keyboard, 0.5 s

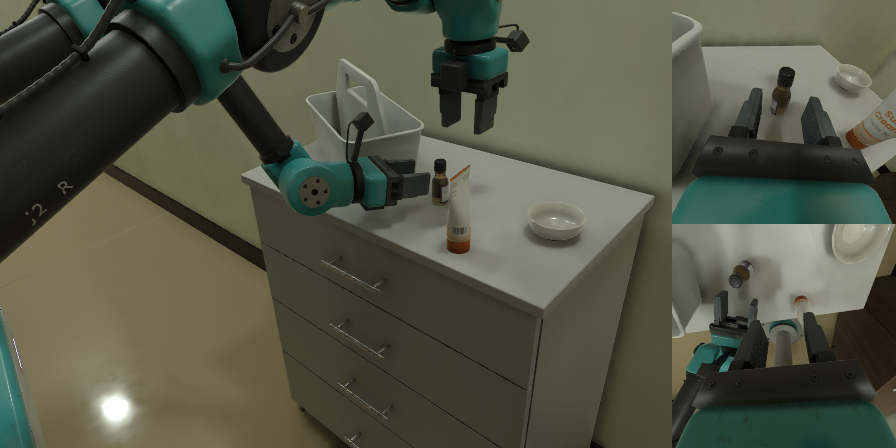R 170 293 765, 0 100 0, 70 0 -71, 46. L 96 413 826, 94 14 30, 30 -1 -95, 50. Camera 476, -5 51 86, 100 9 0

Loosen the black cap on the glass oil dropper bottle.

L> d37 f18 w13 q1 x10
